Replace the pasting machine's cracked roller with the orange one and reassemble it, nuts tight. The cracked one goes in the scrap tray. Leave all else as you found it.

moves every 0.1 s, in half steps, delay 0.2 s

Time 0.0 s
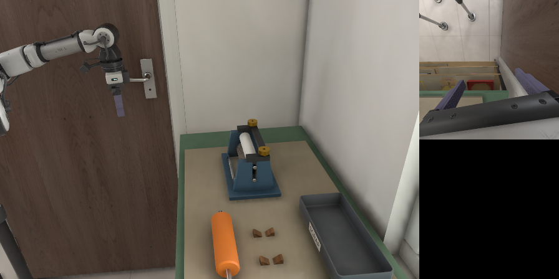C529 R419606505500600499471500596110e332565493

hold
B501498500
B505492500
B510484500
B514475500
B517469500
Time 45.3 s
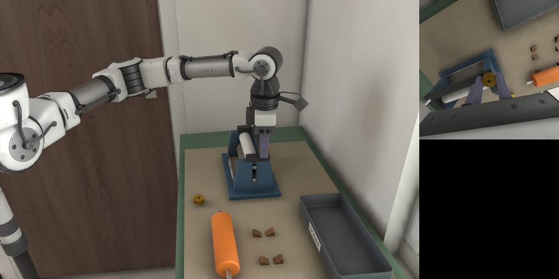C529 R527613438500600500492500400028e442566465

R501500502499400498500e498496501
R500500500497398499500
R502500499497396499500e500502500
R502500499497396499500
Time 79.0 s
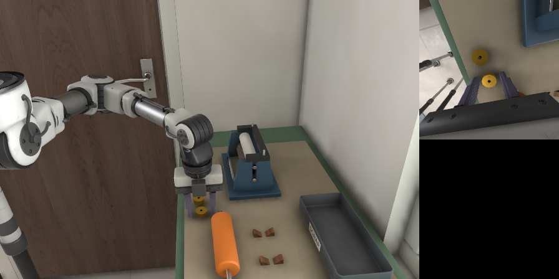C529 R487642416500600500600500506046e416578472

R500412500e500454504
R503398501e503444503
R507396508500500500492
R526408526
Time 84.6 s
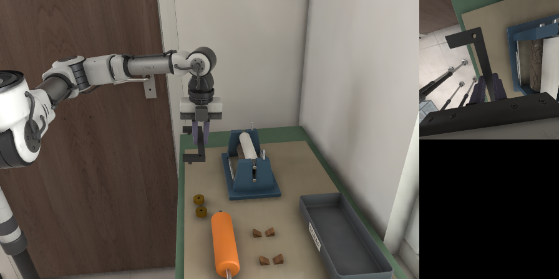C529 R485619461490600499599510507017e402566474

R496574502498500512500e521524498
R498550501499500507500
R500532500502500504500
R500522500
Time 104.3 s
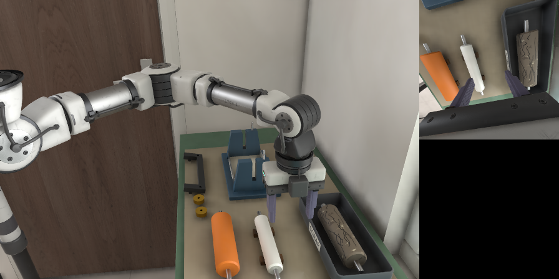C529 R532623388501600500600499508068e467566447

R392508494
R401506495499502503500
R422506495
R448504495
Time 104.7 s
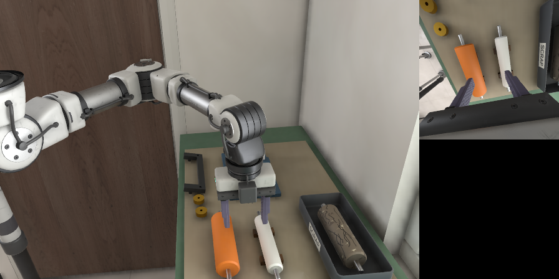C529 R509624386502600500600498507068e455567457

R475504497
hold
hold
R500500500
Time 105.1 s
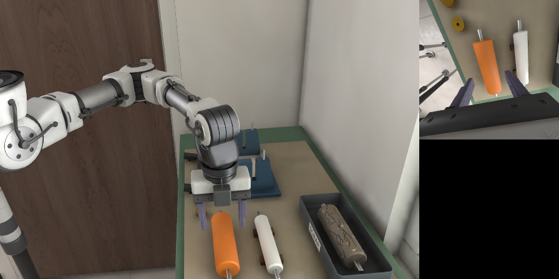C529 R500624386501600500600499507068e450568461

hold
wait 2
R500512500
R501526502
R502538504e499514498
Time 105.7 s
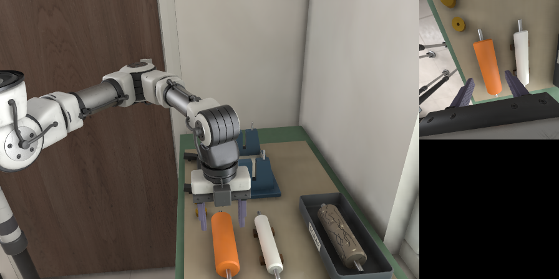C529 R500624386501600500600499507068e450568461

R502544504e499516498
R501542502e499520498
R500538500e501516497
R500532500500500500500e498514501
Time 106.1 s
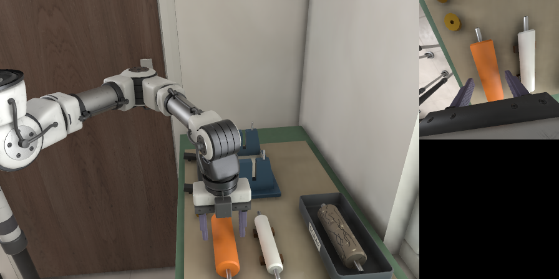C529 R500633386500600500600500507068e450571461

R500526500
R500514500
R500504500
hold
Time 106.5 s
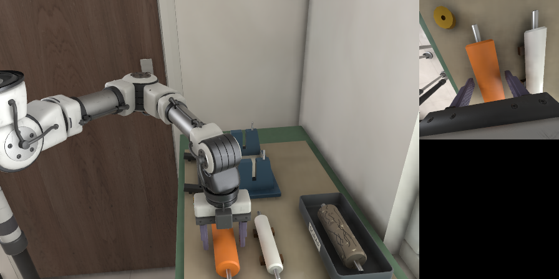C529 R500639386500600500600500507068e449575461

R500500500500500500469
hold
hold
hold
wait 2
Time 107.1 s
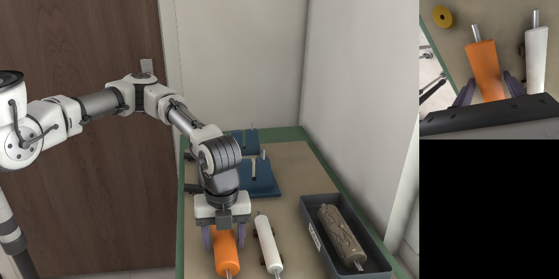C529 R500640386500600500600500507055e449575461

hold
hold
R498482501
R500460500
R500430500
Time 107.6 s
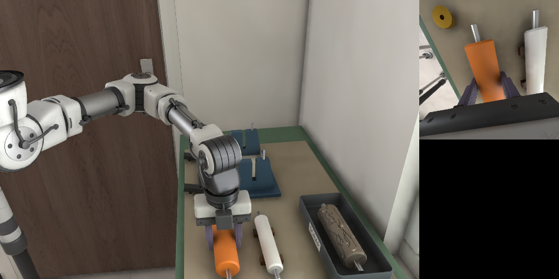C529 R500639386500600500600500507047e449575461

R500406500e503450501
R502394506
R506396515
R513410542
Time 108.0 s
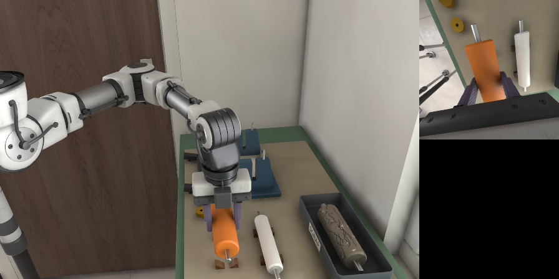C529 R500623386500600500600500507047e450569461

R519430568e461464520
R523458590
R527482599
R529494605
